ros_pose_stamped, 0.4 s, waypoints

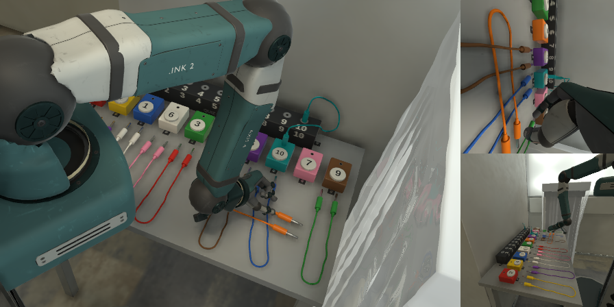R 512 -18 771, 50 -50 -71, 74 67 5, 11, tips 15 29 124, 15 66 125, 6 43 74. Base. Camera -12 -411 1653, 46 48 -75, 79 -60 9
pose: {position: {x: 0.5125, y: -0.0181, z: 0.7714}, orientation: {x: 0.384, y: 0.840, z: -0.134, w: 0.359}}
gripper: {position: 0.0109}
thumb: {thumb_x: 0.0149, thumb_y: 0.0285, thumb_z: 0.1242}
index: {index_x: 0.0153, index_y: 0.0657, index_z: 0.1252}
middle: {middle_x: 0.0062, middle_y: 0.0431, middle_z: 0.0739}
base: {forward: 0.0000, left: 0.0000, turn_left: 0.000}

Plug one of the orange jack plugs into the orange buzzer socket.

pose: {position: {x: 0.5345, y: -0.0415, z: 0.7458}, orientation: {x: 0.404, y: 0.831, z: -0.143, w: 0.356}}
gripper: {position: 0.0107}
thumb: {thumb_x: 0.0150, thumb_y: 0.0283, thumb_z: 0.1244}
index: {index_x: 0.0152, index_y: 0.0652, index_z: 0.1251}
middle: {middle_x: 0.0061, middle_y: 0.0436, middle_z: 0.0740}
base: {forward: 0.0002, left: 0.0000, turn_left: 0.000}
